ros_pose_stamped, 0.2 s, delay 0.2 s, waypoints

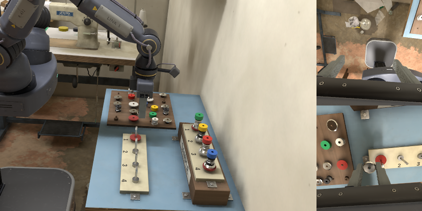R 512 -347 948, 0 0 -100, -3 -100 0, 29. L 355 206 1124, 0 0 -100, 0 -100 0, 110. Base. Camera 430 -1270 1451, 13 88 -46, 99 -9 11
right_pose: {position: {x: 0.5119, y: -0.3472, z: 0.9483}, orientation: {x: 1.000, y: -0.013, z: 0.001, w: 0.001}}
right_gripper: {position: 0.0287}
left_pose: {position: {x: 0.3553, y: 0.2059, z: 1.1238}, orientation: {x: -1.000, y: 0.000, z: 0.001, w: 0.000}}
left_gripper: {position: 0.1100}
base: {forward: 0.0000, left: 0.0000, turn_left: 0.000}

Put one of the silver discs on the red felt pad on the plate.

right_pose: {position: {x: 0.4958, y: -0.3831, z: 0.9297}, orientation: {x: 1.000, y: -0.010, z: -0.001, w: 0.000}}
right_gripper: {position: 0.0209}
left_pose: {position: {x: 0.3554, y: 0.2062, z: 1.1237}, orientation: {x: -1.000, y: 0.000, z: 0.001, w: 0.001}}
base: {forward: -0.0002, left: 0.0003, turn_left: 0.000}
